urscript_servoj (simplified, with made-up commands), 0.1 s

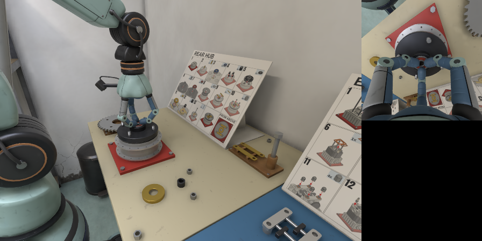R joints -8 -24 134 -2 59 -19, 233 32 96, -1 0 -100, 88 47 -1, 12, tips 0 -14 133, 12 7 133, -12 7 132. Torso joints 126. Base. Camera 66 -462 345, 49 76 -42, 84 -54 1
servoj([-0.1470, -0.4197, 2.3358, -0.0341, 1.0265, -0.3245])
rq_move(234)
set_thumb([0.000, -0.014, 0.133])
set_index([0.012, 0.007, 0.133])
set_middle([-0.012, 0.007, 0.132])
set_torso([0.126])
set_base([0.000, 0.000, 0.0000])

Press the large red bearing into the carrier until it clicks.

servoj([-0.1464, -0.4132, 2.3434, -0.0342, 1.0122, -0.3244])
rq_move(232)
set_index([0.012, 0.008, 0.133])
set_middle([-0.012, 0.007, 0.133])
